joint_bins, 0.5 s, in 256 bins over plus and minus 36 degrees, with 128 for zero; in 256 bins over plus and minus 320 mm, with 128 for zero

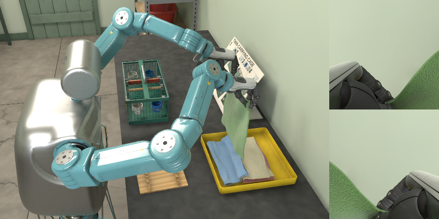R joints 119 19 -79 77 56 -78 56, 675 -75 1188, 34 1 -94, 94 4 34, 0, tips 16 39 125, 22 49 125, 3 48 126. L joints 150 18 -129 82 -92 47 -114, 672 117 1187, 35 -1 -94, -94 2 -35, 0, tips 15 -37 125, 22 -49 125, 4 -51 126. Torso joints 239. Base. Camera 259 -943 1855, 11 79 -60, 99 -15 -1

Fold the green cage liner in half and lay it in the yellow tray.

110 125 120 118 110 150 132 0 128 128 128 128 128 128 128 128 128 95 132 139 117 94 124 138 0 128 128 128 128 128 128 128 128 128 128 128 128 128
